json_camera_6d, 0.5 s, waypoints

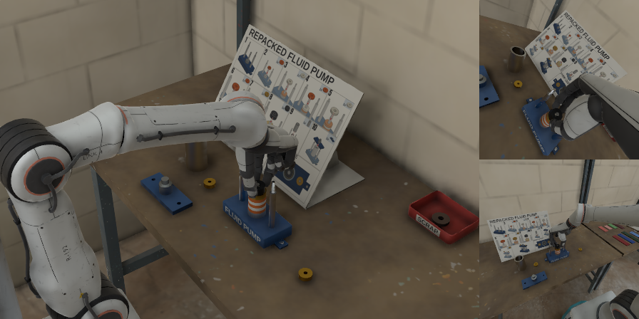R 39 51 1570, 0 80 61, 41 -55 73, 25, tips 21 41 176, 34 87 178, 9 88 177, -14 57 89, -30 57 80. Base. Camera 1104, 0 -80 -60
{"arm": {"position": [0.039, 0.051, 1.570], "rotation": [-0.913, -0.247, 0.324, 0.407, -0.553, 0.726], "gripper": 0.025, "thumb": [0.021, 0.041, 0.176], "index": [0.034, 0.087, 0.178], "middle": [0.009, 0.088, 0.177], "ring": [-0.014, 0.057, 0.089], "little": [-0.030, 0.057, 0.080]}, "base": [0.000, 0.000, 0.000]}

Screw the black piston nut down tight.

{"arm": {"position": [0.039, 0.050, 1.571], "rotation": [-0.663, -0.451, 0.597, 0.749, -0.405, 0.525], "gripper": 0.009, "thumb": [0.024, 0.071, 0.166], "index": [0.031, 0.073, 0.173], "middle": [0.008, 0.074, 0.171], "ring": [-0.015, 0.059, 0.081], "little": [-0.030, 0.059, 0.074]}, "base": [0.000, 0.000, 0.000]}
